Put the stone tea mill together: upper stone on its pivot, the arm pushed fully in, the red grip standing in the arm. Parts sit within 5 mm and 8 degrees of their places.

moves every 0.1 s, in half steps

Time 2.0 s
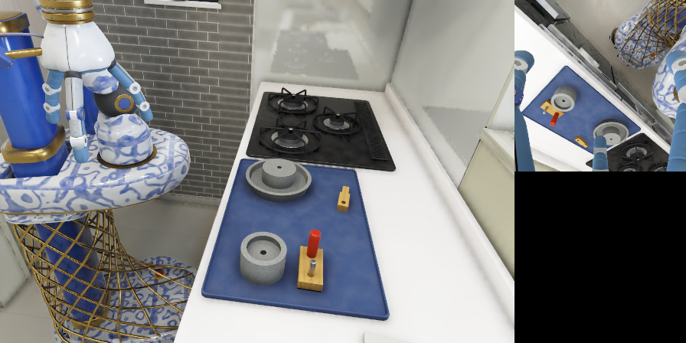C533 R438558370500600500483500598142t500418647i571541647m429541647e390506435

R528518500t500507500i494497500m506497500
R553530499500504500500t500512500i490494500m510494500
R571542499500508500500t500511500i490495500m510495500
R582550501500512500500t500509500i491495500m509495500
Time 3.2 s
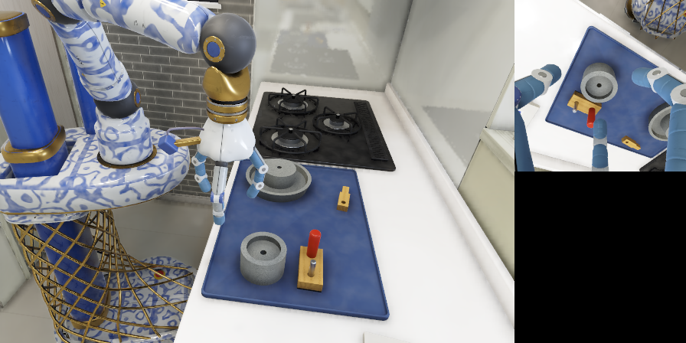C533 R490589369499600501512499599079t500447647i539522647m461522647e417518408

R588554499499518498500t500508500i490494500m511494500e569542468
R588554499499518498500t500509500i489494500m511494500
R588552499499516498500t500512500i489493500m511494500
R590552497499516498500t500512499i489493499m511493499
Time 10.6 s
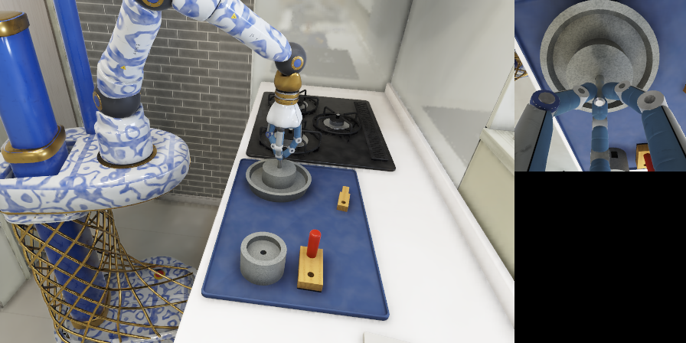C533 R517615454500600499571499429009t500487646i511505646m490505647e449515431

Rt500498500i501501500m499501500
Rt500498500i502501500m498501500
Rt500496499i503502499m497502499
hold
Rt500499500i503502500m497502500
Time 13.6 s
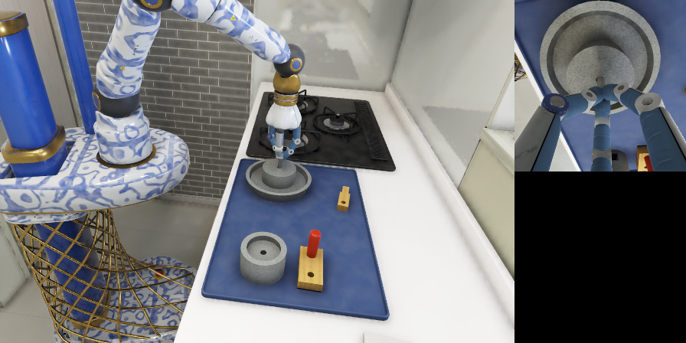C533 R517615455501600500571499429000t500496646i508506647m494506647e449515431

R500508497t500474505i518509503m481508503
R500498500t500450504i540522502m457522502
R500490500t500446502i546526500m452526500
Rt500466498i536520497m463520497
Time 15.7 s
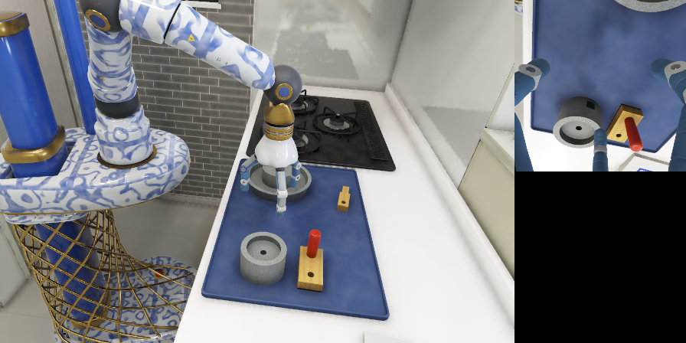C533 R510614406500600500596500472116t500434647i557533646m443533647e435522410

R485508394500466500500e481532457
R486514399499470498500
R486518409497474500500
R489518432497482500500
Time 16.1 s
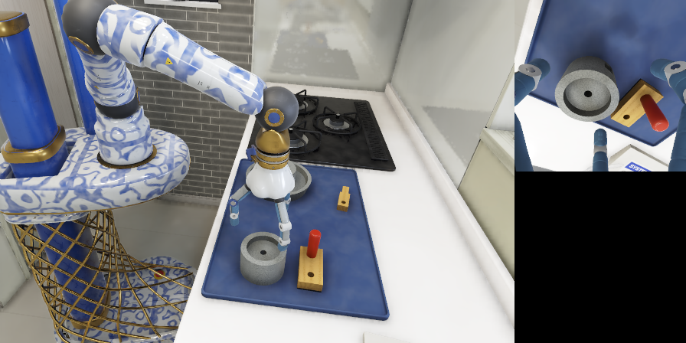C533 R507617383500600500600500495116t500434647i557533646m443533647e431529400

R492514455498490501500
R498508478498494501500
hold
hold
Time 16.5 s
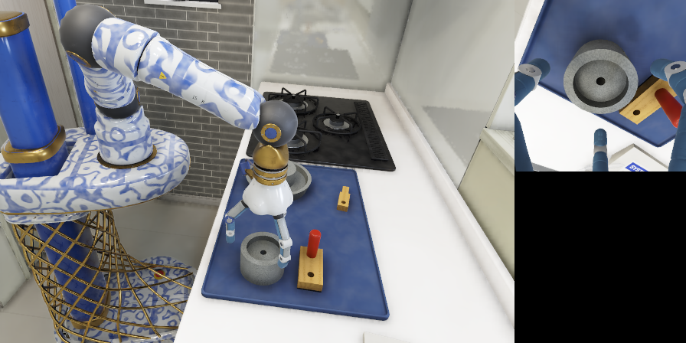C533 R506619377500600500600500500116t500434647i557533646m443533647e431533397

hold
hold
hold
R500508500
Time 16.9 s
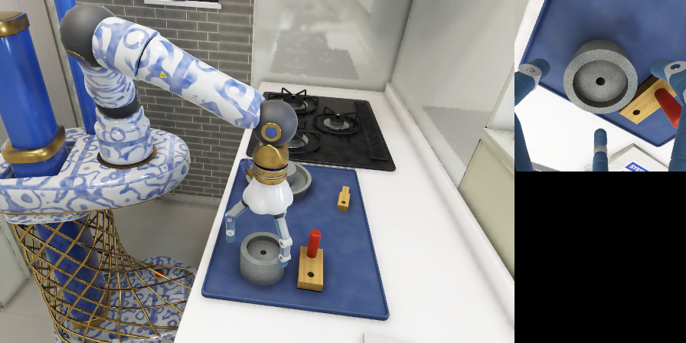C533 R506619377500600500600500500116t500434647i557533646m443533647e431532397

R500520500
R502530499500502500500
R502532499
R500530500
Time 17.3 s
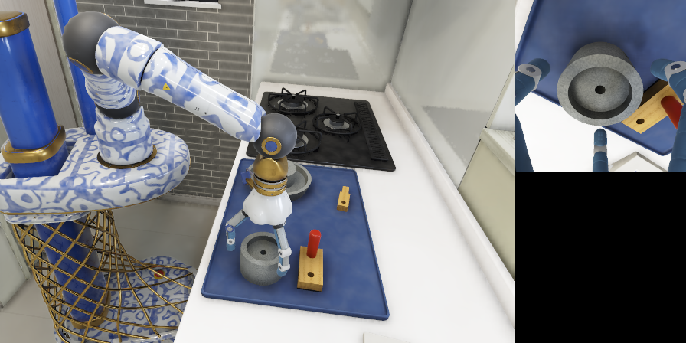C533 R506626377499600500600500499116t500434647i557533646m443533647e432535396

R498526501t500504500i497498500m502498500
R498520501t500510500i492495500m507495500
R500514500t500512500i489494500m511494500
Rt500509500i489494500m511494500
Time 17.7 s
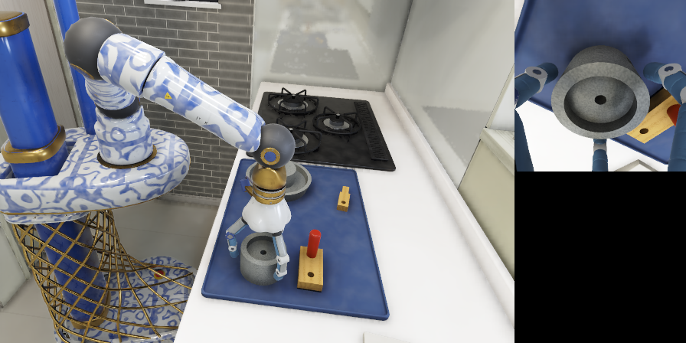C533 R506630377500600500600500499097t500444647i549528646m451528646e433537395

Rt500505500i490494500m510494500
Rt500503500i495497500m504497500
Rt500497500i499499500m501500500
R500500500t500503500i487493499m513493499
Rt500515499i474486495m526486495
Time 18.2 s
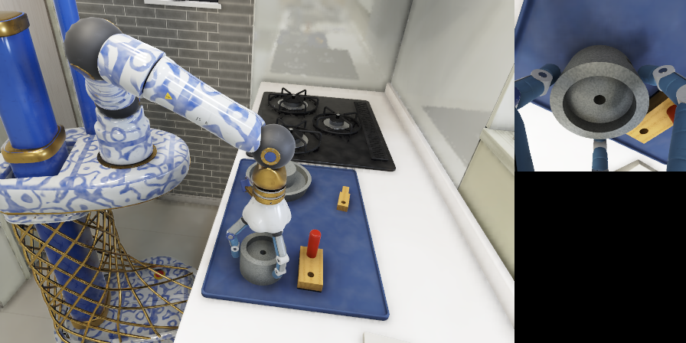C533 R506630377500600500600500499090t500445647i545526646m455526647e433537395

Rt500524497i465480490m535480490
Ri466482490m534482490
R500496500
R500484503
R501468507499502498500
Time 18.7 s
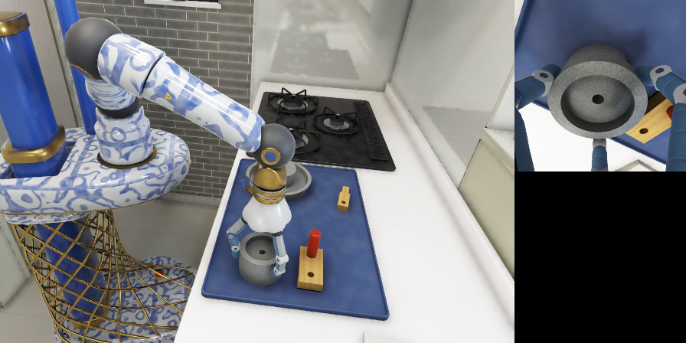C533 R506629377500600500600500499086t500446647i543524647m456524647e433536395

R504456527499508498500
R507450548500516500500
R510452564501528502500
R511454571500540500500
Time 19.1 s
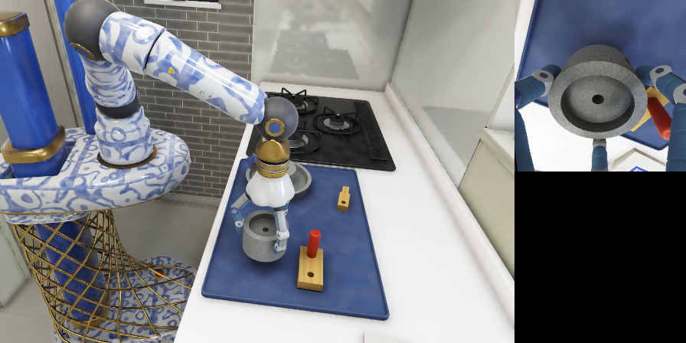C533 R507621384500600499599500490086t500446647i543524647m456524647e432529401

R511458575500552500500e510452551
R510460577502560499500e512454554
R511460578502564499500e511458555
R510462577501566502500e512464554
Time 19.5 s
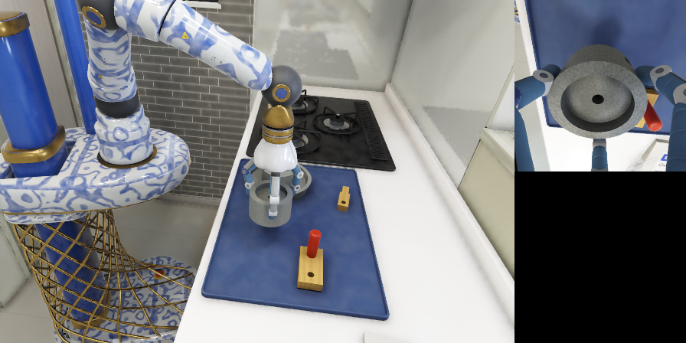C533 R510612403500600499584499446086t500446647i543524647m456524647e435519412

R513466577501566502500e512468554
R513468577502564499500e511470555
R511470581502564499500e508474552
R511470581500566500500e509484537
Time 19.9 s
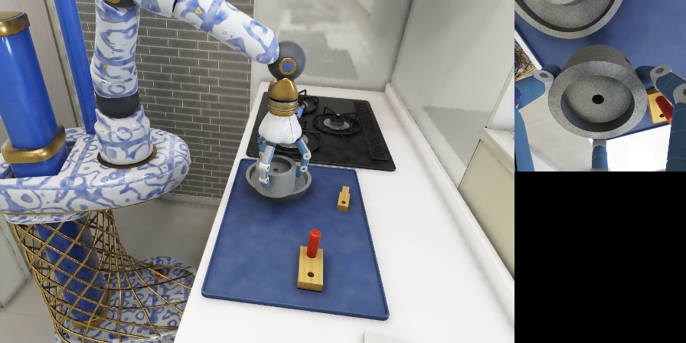C533 R513605421500600500548500412086t500446647i543524647m456524647e437512424

R512476580500566500500
R514480581502564499500
R512484585503564500500e515494529
R511490581501560502500e517498522
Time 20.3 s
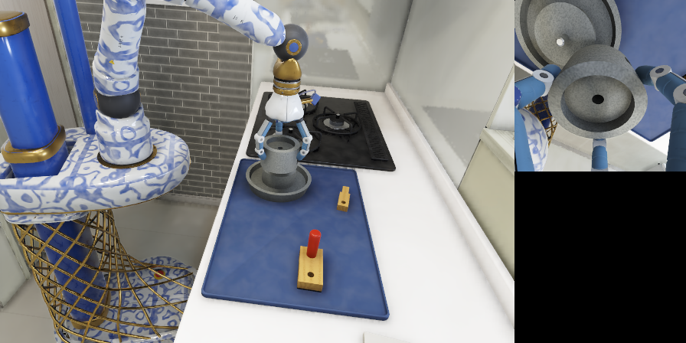C533 R515602439500600500500500400086t500446647i543524647m456524647e440510432

R511500571500552500500
R509506562500542500500
R505508545502528499500e515506503
R503508526502516499500e512508493
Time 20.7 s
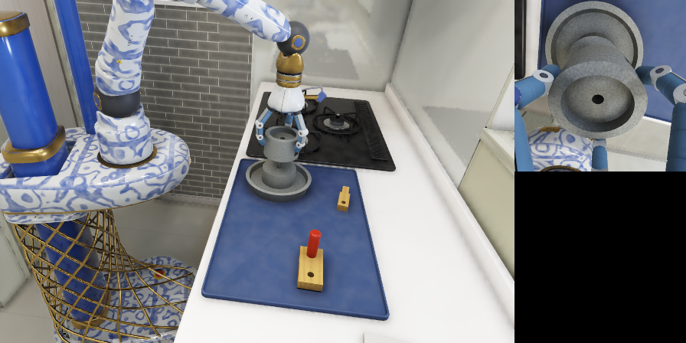C533 R517603452500600499470499405086t500446647i543524647m456524647e444510435

R502504512502508499500
hold
hold
hold
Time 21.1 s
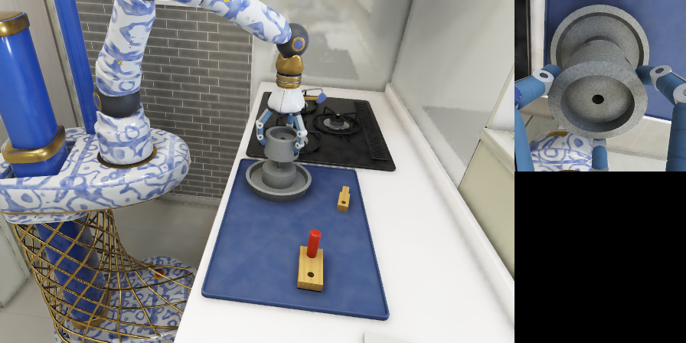C533 R517604454500600500465500406086t500446647i543524647m456524647e444511435

hold
R499500498
R498506497
R498508497
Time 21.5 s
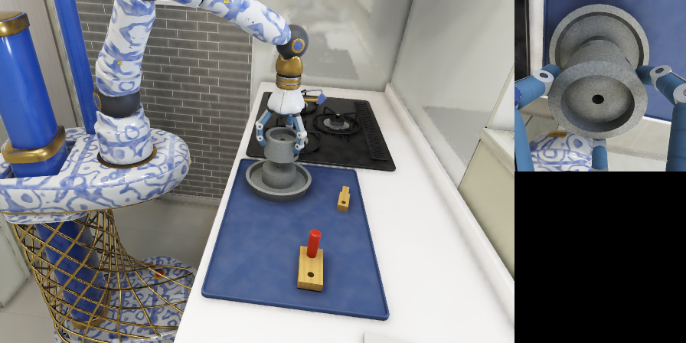C533 R517605454500600500465500406086t500446647i543524647m456524647e445511434

R499506498
R500504500
R498506501
R498508501
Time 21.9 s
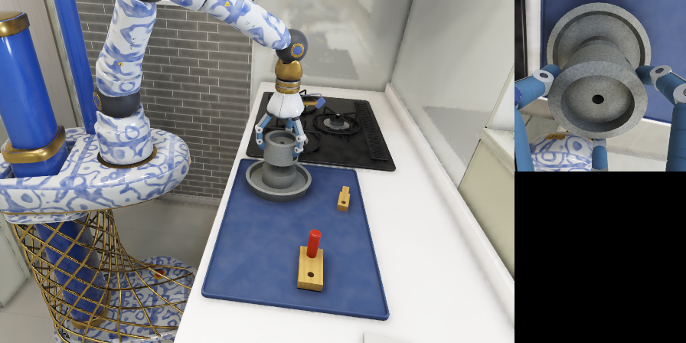C533 R517608454500600500465500406086t500446647i543524647m456524647e445512434

R500508500
R499510498
R497514500
R498518501
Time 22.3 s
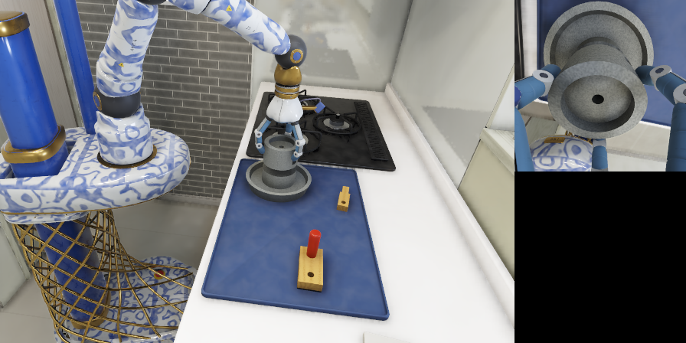C533 R517611454500600500465500406086t500446647i543523647m456524647e447513433

R498518501
R498514501
R498510501
R498508501
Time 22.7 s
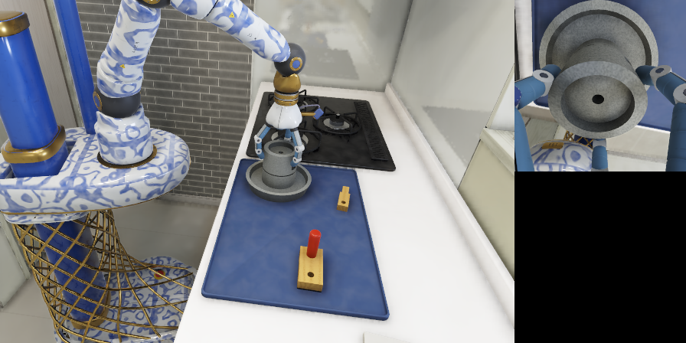C533 R517615454500600500465500406086t500446647i543524647m456524647e448514432

R498506501
hold
Re504508492
hold
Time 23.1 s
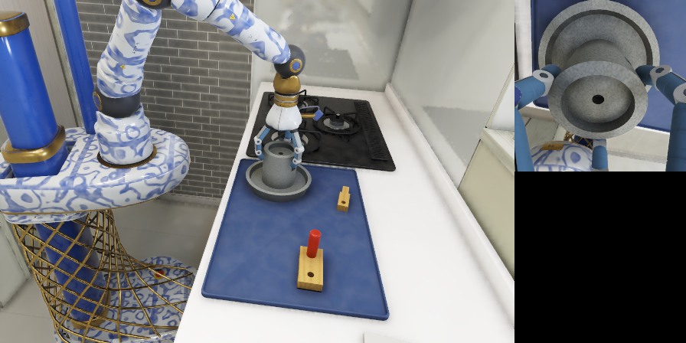C533 R517616454500600500465500406086t500446647i544523646m456524646e449514432

hold
R499502498t500517498i474488494m525486494
R499500498t500506500i491496499m509495499
Rt500499500i501500500m500501500
R500500500498500501500t500499500i501501500m499501500
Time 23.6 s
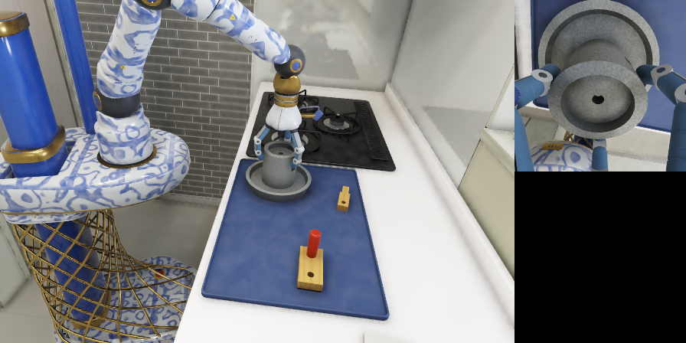C533 R517616454500600500465500406089t500444647i545524646m455525646e449514432

Rt500498500i501501500m499501500
Rt500498500i501501500m498501500
Rt500495500i506504500m494503500
Rt500490500i511507500m490506500
Rt500493500i509506500
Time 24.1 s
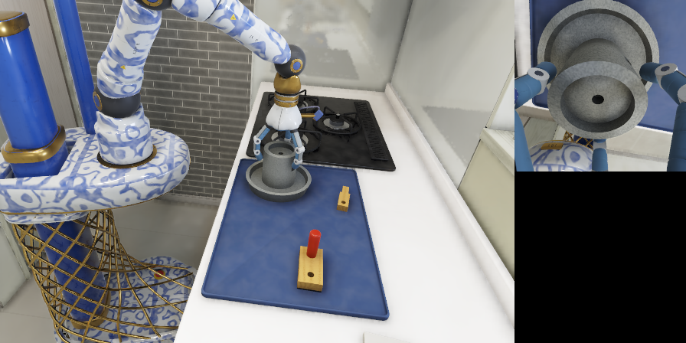C533 R517616454500600500465500406102t500439647i551528647m450528647e449515432

Rt500497500i505504500m495504500
R500492500
R500476500
R502460499500498500500t500510500i495498500m505497500
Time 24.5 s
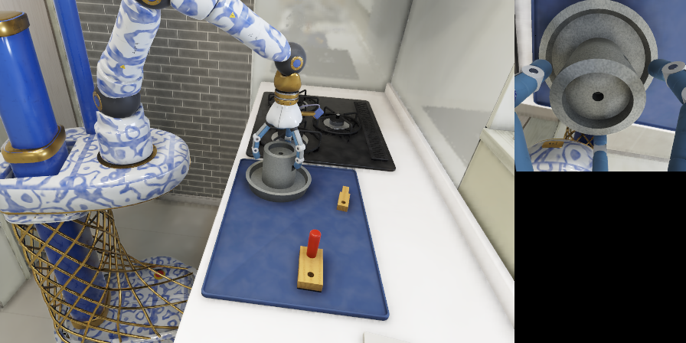C533 R517614454500600500465500406112t500436647i555531647m445532647e448514432

R506450498500496500500t500514500i490495500m510494500
R521452491501490502500t500511500i490494500m510494500
R543466481501478502500t500506500i490494500m510494500
R563482473500464500500i490494500m510494500
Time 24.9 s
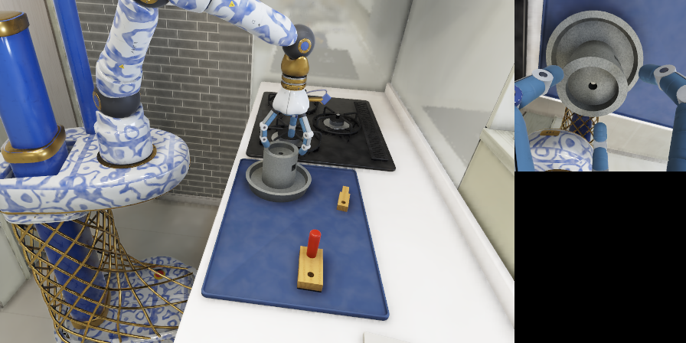C533 R522604452499600500474500404088t500449647i545526647m455526647e448515431

R570496472500450500500t500503500i490494500m510494500
R572506471500442500500t500505500i490494500m510494500
R570516469499436498500t500508500i495498500m504498500
R569524471499434498500t500512500i495498500m504498500
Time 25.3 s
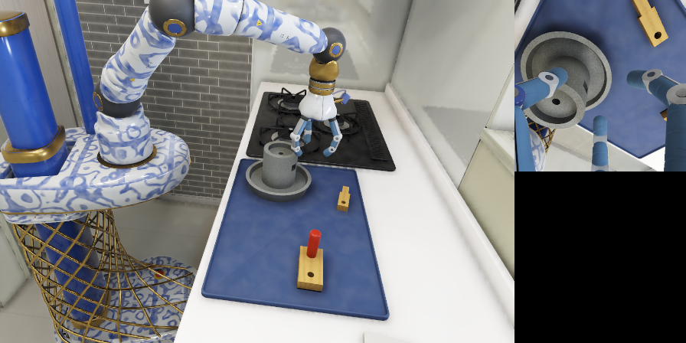C533 R537604445499600500516500401068t500454647i535520647m465520647e461527425

R566530473499434498500t500506499i492496498m508496498
R562538476500434497500t500501500i498499500m502499500
R560546475500432497500t500502500i499499500m501499500
R555552476499432498500t500511498i491494498m509495498
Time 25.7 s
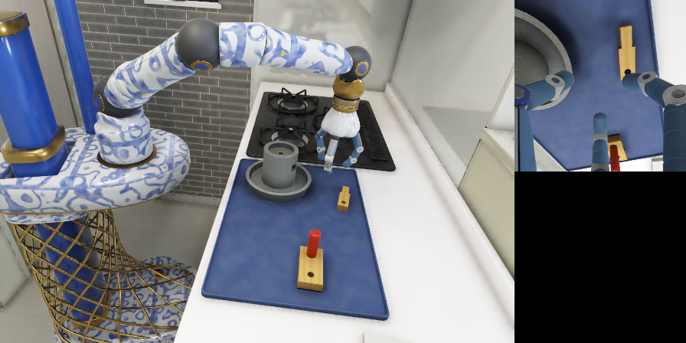C533 R550611440499600501557501418058t500460647i530518646m469518646e472542423

R549558481499432498500t500502500i501500500m499500500
R540558486499436498500t500500501
R531552488499446498500t500496501
R522544493499458498500t500499500m497502501
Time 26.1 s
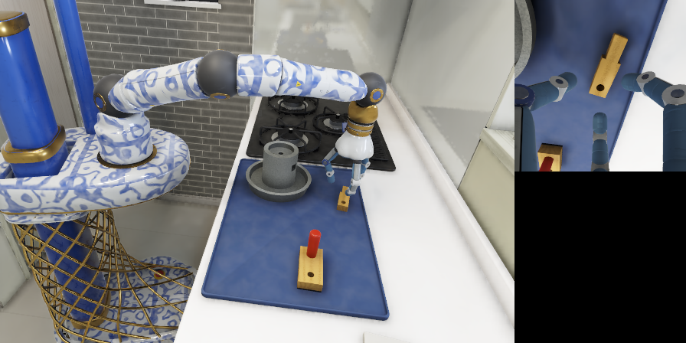C533 R560625435499600500591501458056t500463647i531517646m469517646e481555424

R513532497499472498500
R506518498499484498500
R502506499
hold
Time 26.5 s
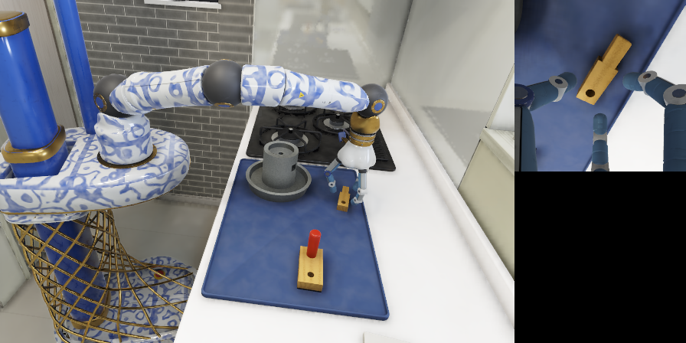C533 R562630435499600499596500471057t500463647i531518646m468518647e482559425

R500500500500500500500
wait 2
R500510497
R500520497502502499500
R502526499
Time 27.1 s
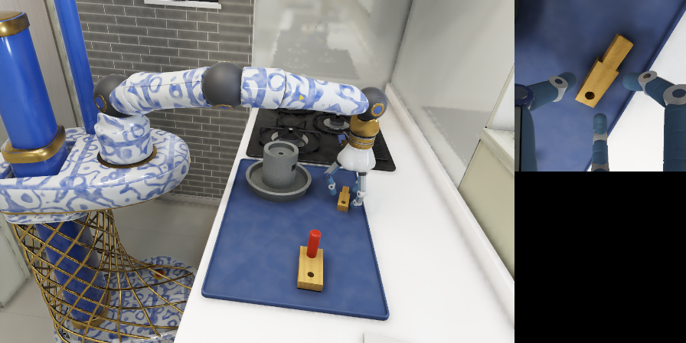C533 R562632434499600500596500471057t500463647i531518646m468518647e482560424

R500524500t500503500i498499500m503498500
R500520500t500505500i496498500m505497500
R500516500t500505500
R500508500t500505500i496498500m505497500
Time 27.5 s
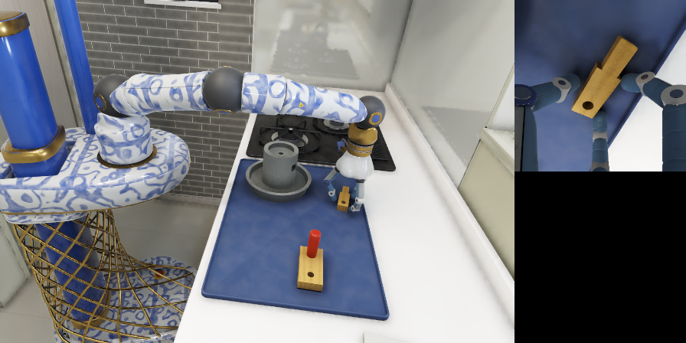C533 R562637434500600500596500471050t500467647i529516646m472516647e483562424

Rt500505500i496498500m505497500
Rt500505500
Rt500505500i496498500m505497500
Rt500505500m505497500
